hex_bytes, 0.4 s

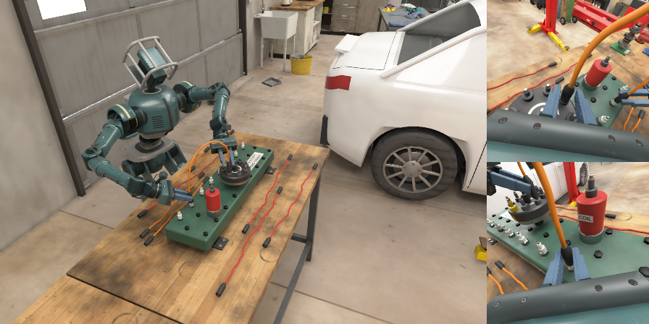R -238 852 1118, 87 44 23, 26 -2 -97, 18. L -80 777 1236, 23 51 -83, -96 0 -27, 26. Base. Camera 990, -1 53 85, 100 2 0

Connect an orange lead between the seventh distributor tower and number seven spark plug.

800800800800800800FF180D7F183B8037FE7FEFFB800800800
